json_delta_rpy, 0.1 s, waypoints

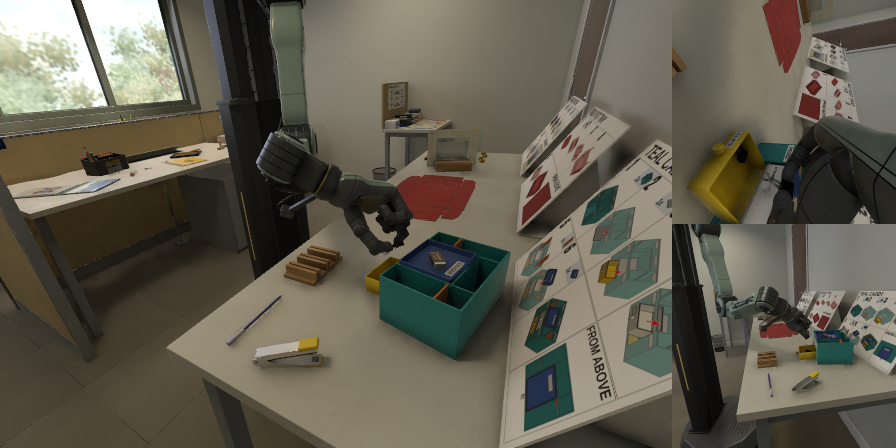R 564 -200 873, 71 -2 -71, 3 100 1, 6, tips 22 37 128, 24 72 131, 8 53 81, -13 51 71. Base. Camera 832 -624 1154, -64 64 -41, 73 68 -7

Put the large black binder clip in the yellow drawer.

{"arm": {"position": {"x": -0.5, "y": -2.5, "z": -2.9}, "rotation": {"roll": -0.5, "pitch": 0.2, "yaw": -0.1}, "grip": 0.00, "thumb": {"thumb_x": 1.0, "thumb_y": 3.4, "thumb_z": -1.5}, "index": {"index_x": 0.1, "index_y": -3.2, "index_z": -1.5}, "middle": {"middle_x": 0.0, "middle_y": 0.0, "middle_z": 0.1}, "ring": {"ring_x": 0.0, "ring_y": 0.0, "ring_z": 0.1}}, "base": {"forward": 0.0, "left": 0.0, "turn_left": 0.1}}
